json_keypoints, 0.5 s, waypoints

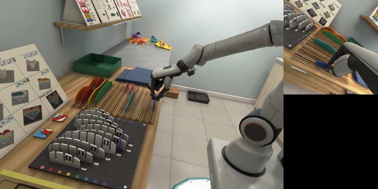R 488 -166 879, 8 0 -100, 100 -1 8, 0, tips 22 56 177, 23 78 179, 9 62 105, -14 57 94, -30 55 84. Base. Camera 407 641 1302, 17 -87 -46, -96 -25 12
{"arm": {"points": [478.0, -166.4, 998.5, 478.2, -165.9, 878.1, 498.1, -166.1, 879.8], "thumb": [21.5, 55.7, 177.0], "index": [23.4, 78.1, 178.9], "middle": [8.7, 61.8, 105.2], "ring": [-13.8, 57.3, 93.6], "little": [-30.2, 55.2, 84.3]}, "base": [0.0, 0.0, 0.000]}

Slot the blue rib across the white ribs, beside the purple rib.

{"arm": {"points": [477.9, -166.3, 998.3, 478.1, -165.8, 877.8, 498.1, -166.1, 879.5], "thumb": [22.5, 69.9, 171.7], "index": [25.3, 63.7, 173.1], "middle": [8.8, 62.0, 97.4], "ring": [-13.8, 57.3, 87.1], "little": [-29.2, 57.1, 78.2]}, "base": [0.0, 0.1, 0.000]}
